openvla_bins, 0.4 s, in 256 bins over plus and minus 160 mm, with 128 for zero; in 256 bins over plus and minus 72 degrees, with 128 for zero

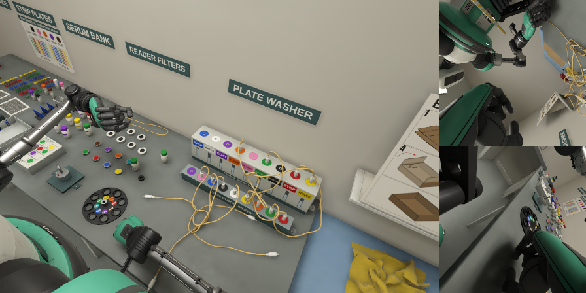R -253 285 755, 8 46 88, -88 -38 28, 7, tips 18 31 107, 18 62 108, 6 45 64, -10 42 57, -22 41 52. L -261 -86 738, 100 -5 1, -4 -71 71, 6, tips 17 -32 106, 18 -62 108, 6 -44 74, -10 -40 66, -21 -39 59. Base. Camera 754, 7 -71 -70

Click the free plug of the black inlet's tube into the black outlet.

129 123 124 128 128 128 21 128 128 128 128 128 128 128 128 130 128 127 131 128 128 130 128 128 128 128 128 128 16 128 128 128 128 128 128 128 128 128 128 128 128 128 128 128 128 128 128
